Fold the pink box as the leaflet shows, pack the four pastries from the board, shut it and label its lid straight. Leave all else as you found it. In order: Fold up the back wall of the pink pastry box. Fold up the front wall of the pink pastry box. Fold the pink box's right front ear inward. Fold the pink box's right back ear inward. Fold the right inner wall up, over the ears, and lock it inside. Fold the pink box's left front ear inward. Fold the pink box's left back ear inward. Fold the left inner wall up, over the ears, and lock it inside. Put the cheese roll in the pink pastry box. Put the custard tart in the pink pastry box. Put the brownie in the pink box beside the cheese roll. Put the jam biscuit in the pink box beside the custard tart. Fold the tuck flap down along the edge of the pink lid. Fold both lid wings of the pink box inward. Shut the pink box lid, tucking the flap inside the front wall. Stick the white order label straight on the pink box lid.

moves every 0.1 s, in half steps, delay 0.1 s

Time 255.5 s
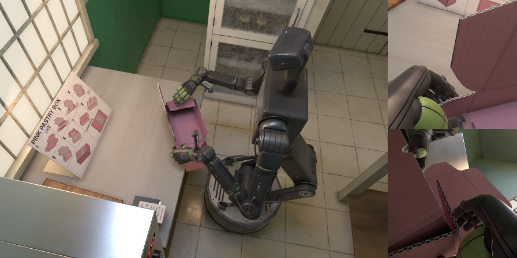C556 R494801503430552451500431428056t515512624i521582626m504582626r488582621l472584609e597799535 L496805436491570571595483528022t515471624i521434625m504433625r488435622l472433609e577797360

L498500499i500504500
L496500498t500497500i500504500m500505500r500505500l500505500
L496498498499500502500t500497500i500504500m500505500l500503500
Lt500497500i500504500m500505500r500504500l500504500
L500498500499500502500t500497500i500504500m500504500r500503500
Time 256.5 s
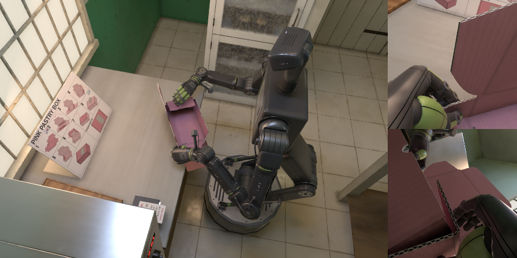C556 R494801503430552451500431428055t515512624i521582626m504582626r488582621l472584609e597799535 L495806436490570570595486528001t515463624i521447626m504448626r487448622l472447609e577797360

Lt501495498i500503498m500501499r500505500l500504500
Lt501489496i500506497m500502498
Lt502484493i499509496m500504497r501503499
L501498498r501503498
Lt501485494i499510496l500501500
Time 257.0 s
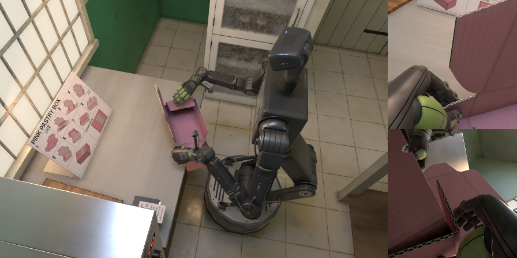C556 R494801503430552451500431428055t515512624i521582625m504582626r488582621l472584609e597799535 L495806436489570570595486528000t516461623i521447625m504449624r488451622l472450609e577797360

Lr500502499
Ri500500499 Lm501503499
R506500501499504502500 L497498501498504504500
R512500499499510502500 L490498502498510508500
R517498497500516500500 L484496501497516510500
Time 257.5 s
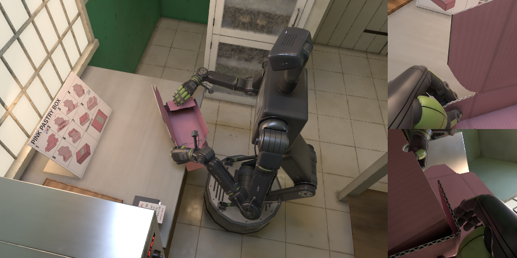C556 R495801503428552453497431428056t515512624i521582625m504582626r488582621l472584609e600800534 L494806436490571570596489525000t516461623i521447625m504449625r487451622l472451610e576796359

R520496497500518500500i500499501 L481496502497518510500
R521498495500520500500 L478498504499520511500
R522500496500520500500 L477498506499522511500
R523500494500522500500t500501500 L475496505499522511500
R523500494500522500500 L475498505499522511500
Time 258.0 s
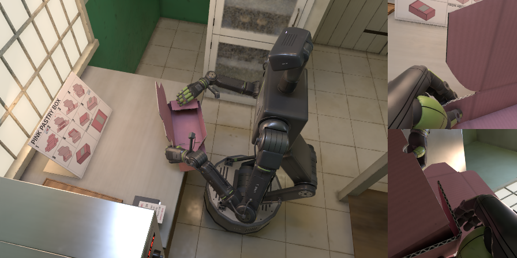C556 R500801502421552468483431430056t514511624i521582626m504582626r488582621l472584609e613802528 L488806438497571570600499506000t516461623i521447626m504449625r487452622l472451610e568791354

R524498492500522500500 L476498508501522512500
R524498492500522500500 L478498509502522510500
R522500491500522500500 L478498509501522507500
R520500492500520500500t501501500 L478498509501520503500
R517500493500516500500t502501500 L480498508500516500500
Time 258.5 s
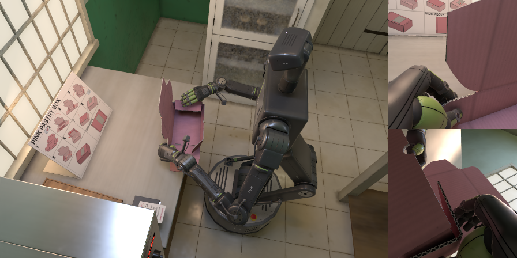C556 R506801501416552485469431435056t514511624i521582626m504582626r488582621l472584609e625803520 L482806440506571570599506485000t516461623i521447626m504449625r487452622l472451610e558785350

R516500495499514502500i499499500e530494489 L485498508500514500500
R511498496 L491498504t500486495i499512495
R505498498500502500500t502501500
Ri500499500
hold
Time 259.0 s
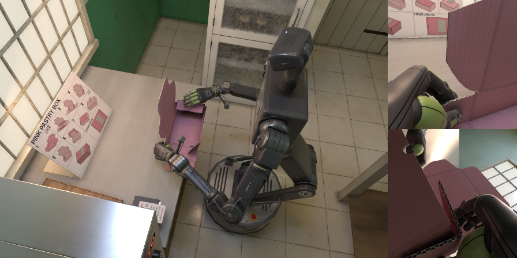C556 R508801500415552490465431437056t515511624i520582626m504582626r488582621l472584609e630802518 L480806441511571570598506479000t516461623i521447626m504449625r487452622l472451610e554783351

Ri501499500
hold
hold
Rt501502500 L503498504
Ri500498500
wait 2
L506498501501502512500
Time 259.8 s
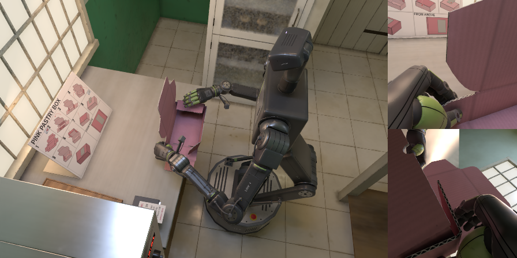C556 R508801500415552490465431437056t515511624i521582626m504582626r488582621l472584609e630802518 L480805441511571570598506479000t516461623i521447626m504449625r487452622l472451610e554783351

Ri500499499 L509498500503502521500
L509498500504500527500
L509498500504500527500
L509500500504500527500
L509500500504500527500
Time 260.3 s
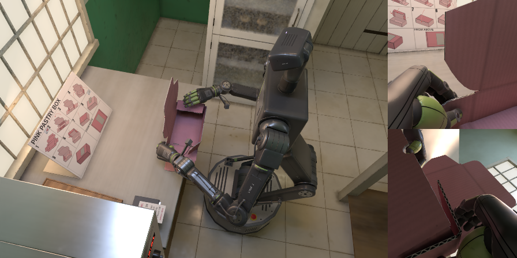C556 R508801500415552490465431437056t515511624i521582625m504582626r488582621l472584609e630802518 L481805441497570572594526479000t516461623i520447626m504449625r488452621l472451610e562785349

Ri500499501 L509500500505500525500
L509500500504500522500t499486495m500502499r500502499
L506500501502500514500
hold
hold
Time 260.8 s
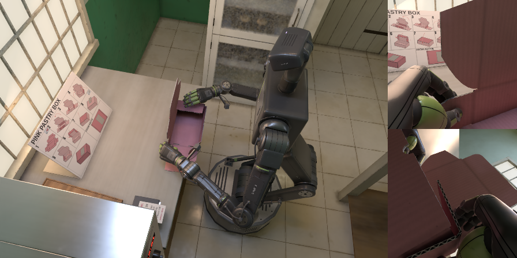C556 R508800500415552490465431437055t515511624i521581626m504582626r488582621l472584609e630802518 L483805440484565574588544480000t516460623i520445626m504449625r487453621l472451610e566786348

R497500501505492498500i501500500
R493500501508482497500t501502500
R492500503511478496500 Lt498487495i500514494
R492500503511478496500t500502500 L499500502
R493500501511478496500
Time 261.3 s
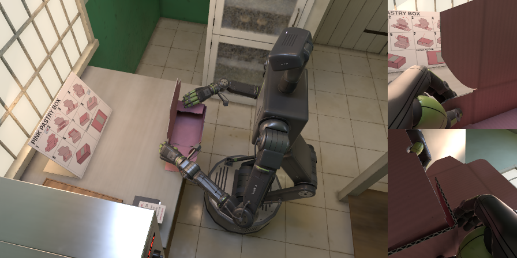C556 R507801500418554483473436428055t516512624i522582626m504582626r488582621l472584609e624801527 L483805441484566574588544480000t516460623i522445626m504449625r487453621l472451610e566786348

R491500500511478496500t500502500i500499500m500499500 Li498512495m500501500
R491502500512480495500
R493502501511480496500r500496500l500496500 Lt497488495i498514494
R496502504508486497500t500508500i499497500m500498500r500494500l500494500
R499502506508492497500
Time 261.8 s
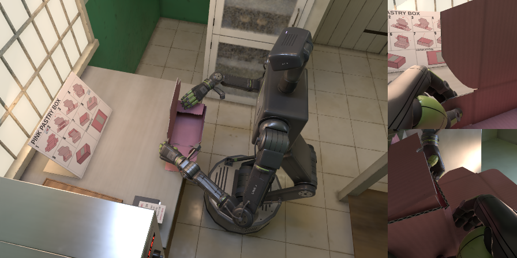C556 R505801500424559473486444418053t516513624i521581626m504581626r488580622l472582609e615799536 L482805441484566574588544480000t516460623i521445626m504449625r487453621l472451610e566786348

R501504507507496499500t500507499i500495499m500498499r500496500l500497500
R501504507506500501500i500493499m500497499r500497500l500497500
R502504510506502501500i500493499r500497500l500497500
R502504510504500500500t499503500i500494500m500497500r500497500l500497500
Rt500504500i500496500
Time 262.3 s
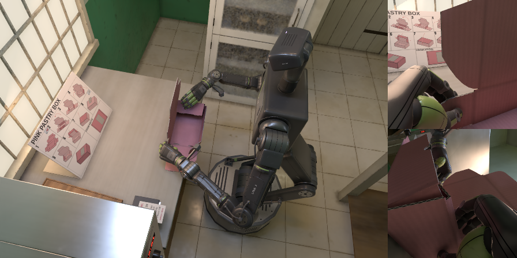C556 R505803502425561475487450415042t516520624i521578625m504578625r488574622l472576609e615798539 L482805441484566574588544480000t516460623i522446626m504449625r487453621l472451610e566786348

Rt500504500i500495500l500498500
Rt500495500i500498500r500504500l500504500
Rt500493500i500497500 Lt496488496r501502499
Rt500492501i500499500m500503501r500506500l500506500
R501496503503500499500
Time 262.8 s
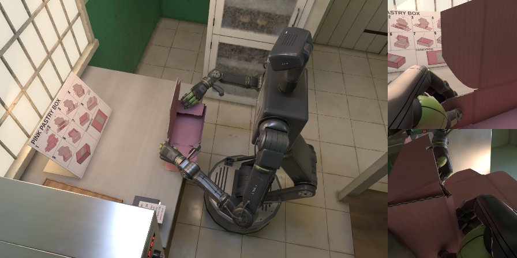C556 R505803502425561475487450414045t515518624i521579625m504576625r488576622l472579609e615798539 L482805441484566574588544480000t516460623i522446626m504449625r488453621l472451610e566786348

R501492503504502500500t500496500i501501500m500505500r500505500l500504500
R501490503504500500500t500498500
R503490504504500500500t500496500i501502500m500504500r500504500l500504500
R503490504504500500500i500502500
R501490503504500500500i500502500r500502500
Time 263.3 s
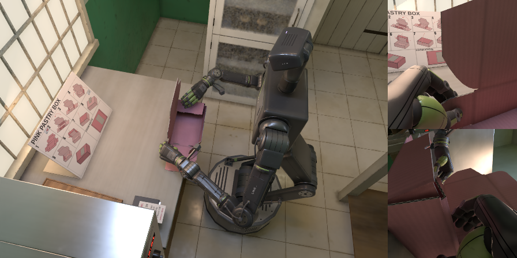C556 R506801503425562478487453413055t515512625i521582625m504582625r488582622l472585609e615797541 L482805441484566574588544480000t516460624i522446626m504449625r488453621l472451610e566786348

R500494504504500500500i500501500
R501502507
R503506508503500499500
R503506508
R501504507503500499500i500499500
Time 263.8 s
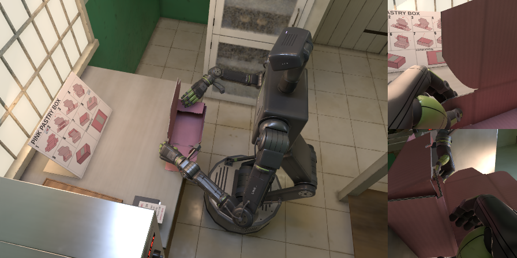C556 R506801505425563480486456411059t515510625i521585625m504583626r488584622l472586609e615796542 L483805441484566574588544480000t516460624i522446626m504449625r488453621l472451610e566786348

R501506507i500498500
R503506508503500499500
R502506510i500495500
Ri500492500
R500504504i501490500
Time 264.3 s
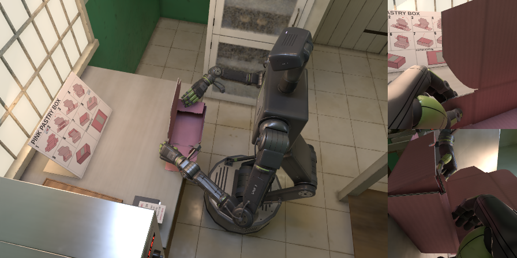C556 R506802507426564480486457411061t515510625i520590625m504583626r488584622l472586609e615796543 L483805441484566574588544480000t516460624i522446626m504449625r488453621l472451610e566786348

Ri501489500
Ri501488500
Ri501487500
R496504503i501486500 L497500501 B499500500
R491504504i501485500 L492500503 B496500500
R487504507i501484500 L487500504 B493500500
R482506509 L482500504 B491500500
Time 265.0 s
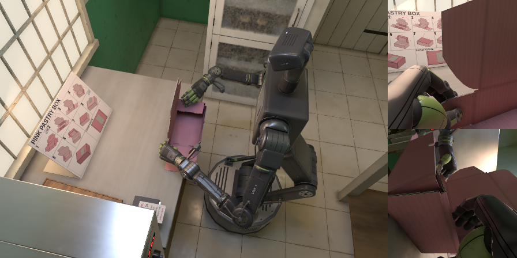C556 R506802506426564480487456411060t515510625i521587625m504583626r488584622l472586609e615796542 L482805441484565574588544480000t516460624i522446626m504449625r488453621l472451610e566786348

R479506510i501484499 L479500505 B489500500
R475506510i501484499 L475500505t495488495i498515494 B487500500
R472506511i501483499 L472500506 B486500500
R471506512 L472500506 B486500500
R471506512i501483499 L470500505 B486500500
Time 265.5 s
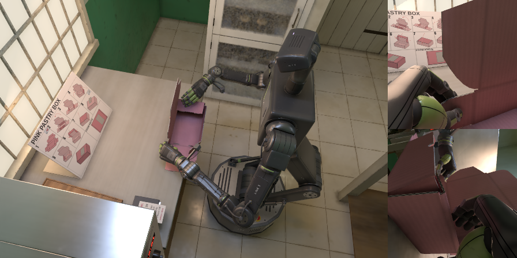C556 R506802506425563480487456411059t515510625i521586625m504583626r488584622l472586609e615796541 L483805441484565574588544480000t516460624i520446626m504449625r488453621l472451610e566785349

R472508511i501483499 L470500505 B486500500
R472508511 L472500506 B486499499
R477508511i500482498 L475500505 B487499500
R480508512 L479500505 B489500500
R484508510 L482502504 B492500500
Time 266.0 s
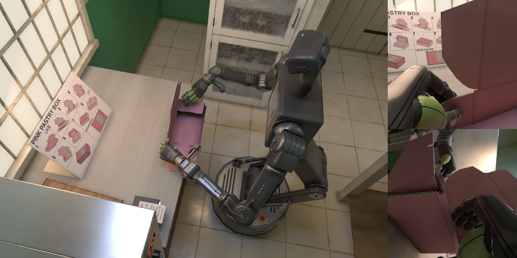C556 R506801507425563480487456411058t515510625i521584625m504583626r488584622l472586609e615795540 L483805441484565574588544480000t515460623i520446626m504449625r488453621l472451610e567783349

R487508507i501483498 L486502502 B494500500
R492508507 L492500503 B496500500
hold
hold
R503500504501508494500t500498500i502486499m500503500r500503500l500503500 L499500502
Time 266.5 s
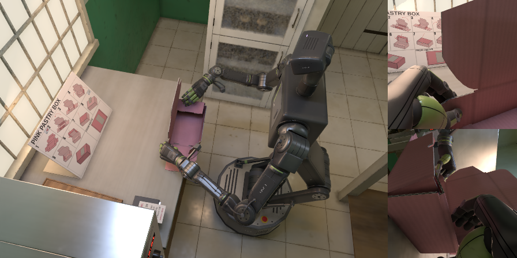C556 R506801507425563480487456411058t515510625i520583625m504583626r488584622l472586609e615795539 L483805441484565574588544480000t515460623i520446626m504449625r488453621l472451610e567782350

R505500503501518485500t500495500i502490500m500505500r500505500l500505499
R509502505503522481500i501492500m500505500
R511504505505522482500t500495500i501495500m500504500r500504500
R509504505504522484500t500496500i501496500m500504500r500504500l501501500
R510504503504522484500t500495500i500499501m500505500r500505500l501502499
